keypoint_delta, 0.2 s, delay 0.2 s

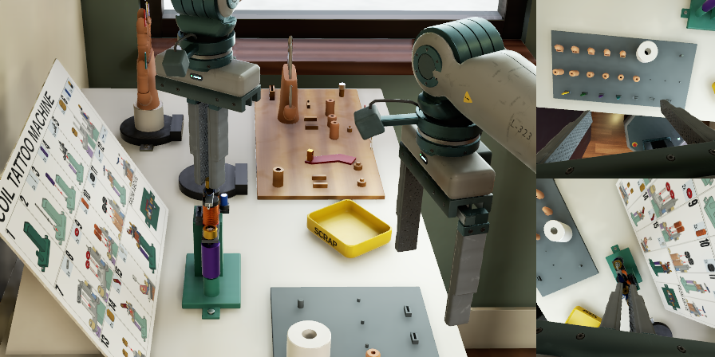R -70 595 1029, 0 100 0, -87 0 50, 12. L 188 590 804, 0 100 0, -26 0 97, 128. Base. Camera 767, 1 50 86, 100 -1 0

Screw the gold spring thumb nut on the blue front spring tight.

R501500500512500492486500507 L500500500 B500500500
